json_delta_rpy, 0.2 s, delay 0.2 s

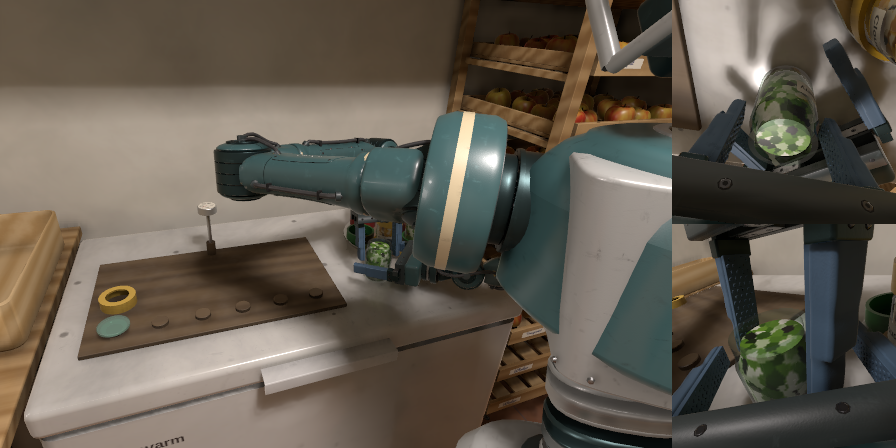R 340 363 47, 11 99 -10, 99 -11 0, 108. L 336 343 61, -17 -12 -98, 58 -82 1, 69. Base. Camera -413 219 506, 85 25 -45, 31 -95 5

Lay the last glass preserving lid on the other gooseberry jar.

{"left": {"position": {"x": -3.0, "y": 3.9, "z": 31.2}, "rotation": {"roll": 0.6, "pitch": -0.9, "yaw": 0.0}, "grip": 0.57}}
